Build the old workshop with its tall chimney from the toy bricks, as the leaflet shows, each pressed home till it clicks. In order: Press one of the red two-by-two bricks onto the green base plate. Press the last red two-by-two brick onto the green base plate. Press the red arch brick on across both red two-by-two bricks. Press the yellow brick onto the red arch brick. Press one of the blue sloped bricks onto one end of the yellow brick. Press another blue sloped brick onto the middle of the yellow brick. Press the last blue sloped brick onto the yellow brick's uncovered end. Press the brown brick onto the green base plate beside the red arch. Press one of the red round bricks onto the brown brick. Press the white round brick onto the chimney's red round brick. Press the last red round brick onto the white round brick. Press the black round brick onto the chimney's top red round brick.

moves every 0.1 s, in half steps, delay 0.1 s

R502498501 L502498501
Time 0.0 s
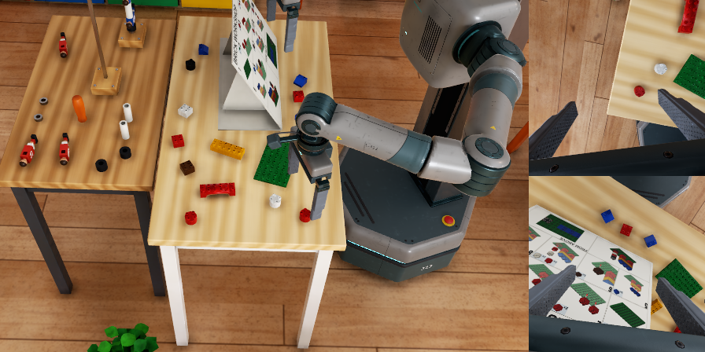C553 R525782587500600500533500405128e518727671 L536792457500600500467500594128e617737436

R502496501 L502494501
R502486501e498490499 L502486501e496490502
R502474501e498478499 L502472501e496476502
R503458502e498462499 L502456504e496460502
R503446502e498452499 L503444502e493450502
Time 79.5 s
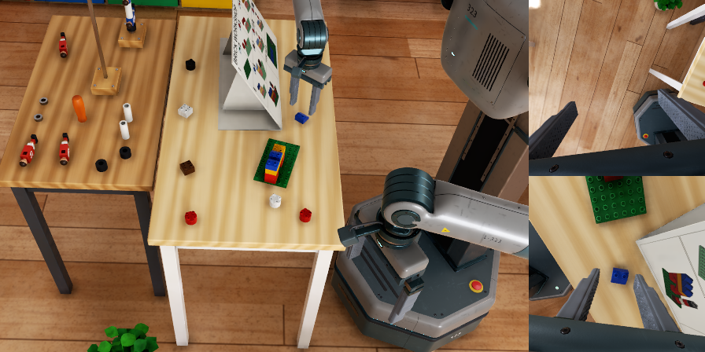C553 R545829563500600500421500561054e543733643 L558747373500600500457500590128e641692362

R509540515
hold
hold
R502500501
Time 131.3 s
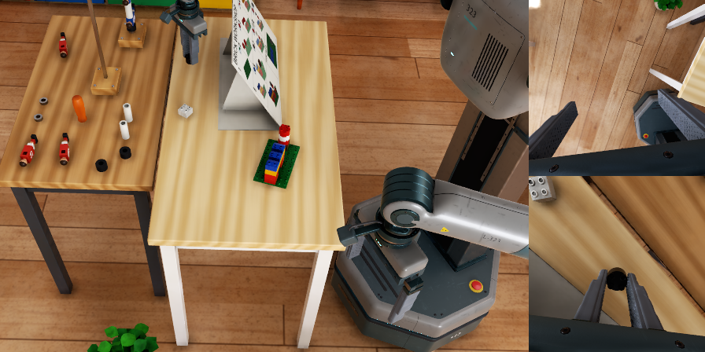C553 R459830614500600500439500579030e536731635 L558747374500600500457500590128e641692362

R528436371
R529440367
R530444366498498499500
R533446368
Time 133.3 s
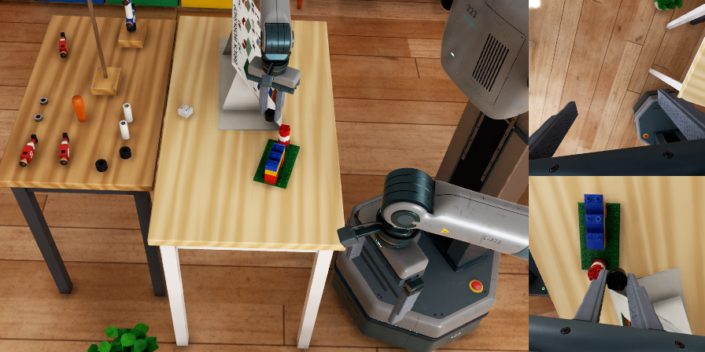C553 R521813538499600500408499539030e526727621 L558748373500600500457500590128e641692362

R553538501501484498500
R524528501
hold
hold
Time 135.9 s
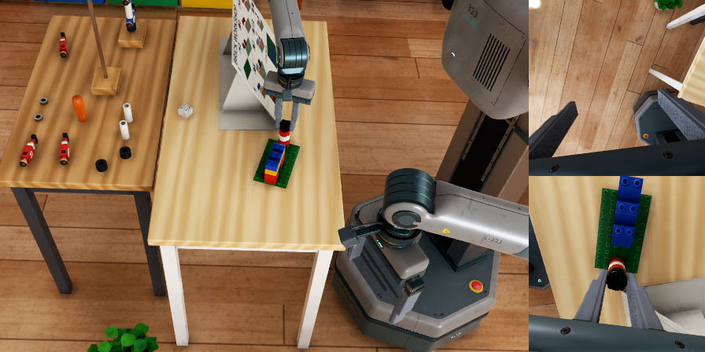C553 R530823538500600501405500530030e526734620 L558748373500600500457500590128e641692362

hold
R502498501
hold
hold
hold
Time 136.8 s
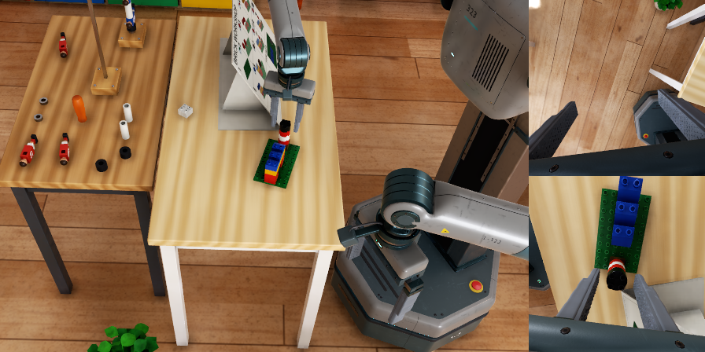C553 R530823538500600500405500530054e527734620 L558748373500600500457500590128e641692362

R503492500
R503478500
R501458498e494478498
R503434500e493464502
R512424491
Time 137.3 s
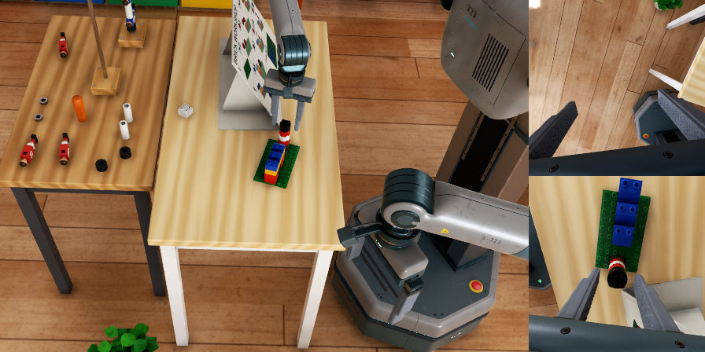C553 R530820538500600500405500530054e526733620 L558748373500600500457500590128e641692362

R526428480
R545440462
R562450447
R567460441
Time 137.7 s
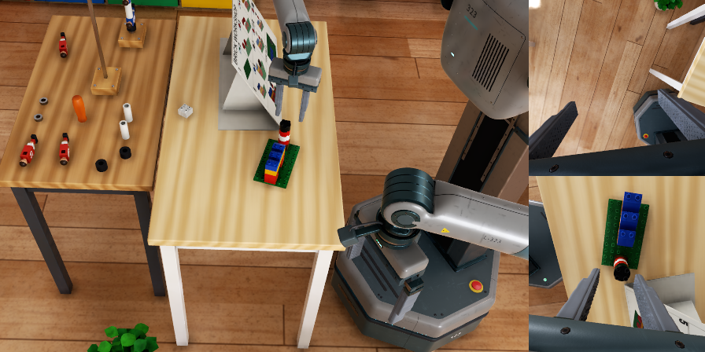C553 R533809535499600500405499530054e524728618 L558747373500600500457500590128e641692362

R563474446
R549492460e478506444
R530512478
R515520491
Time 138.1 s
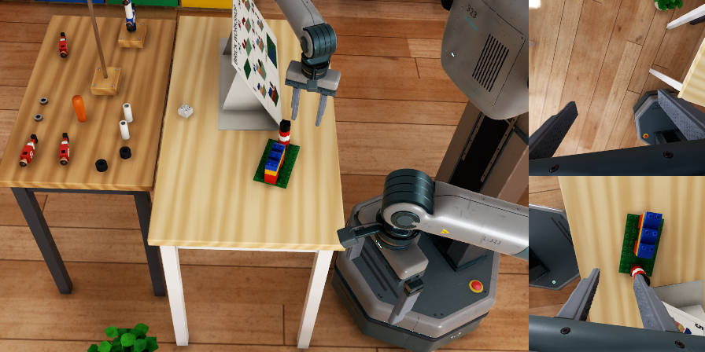C553 R543804526499600500405499530054e520729607 L558748373500600500457500590128e641692362

hold
hold
hold
hold
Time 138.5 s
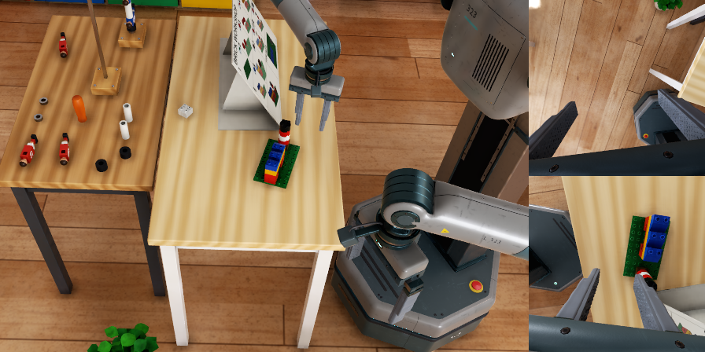C553 R545806524500600500405500530054e519730605 L558748373500600500457500590128e641692362

hold
hold
hold
hold
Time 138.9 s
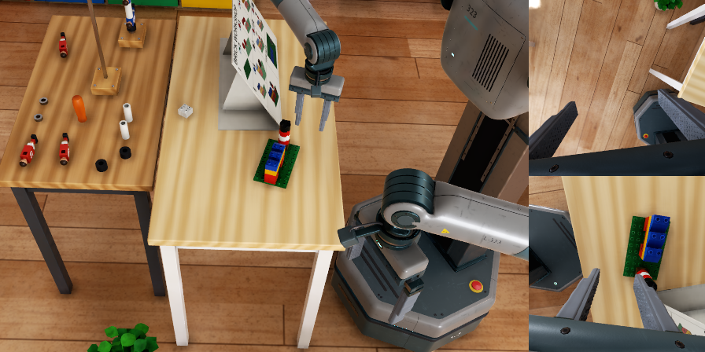C553 R545806524500600500405500530054e519730605 L558748373500600500457500590128e641692362

hold
hold
hold
hold
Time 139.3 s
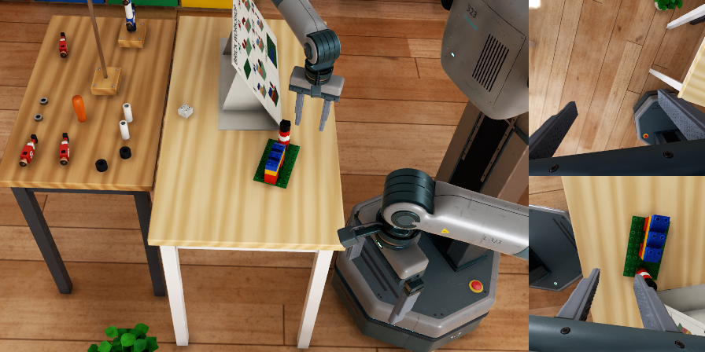C553 R545806524500600500405500530054e519730605 L558748373500600500457500590128e641692362

done
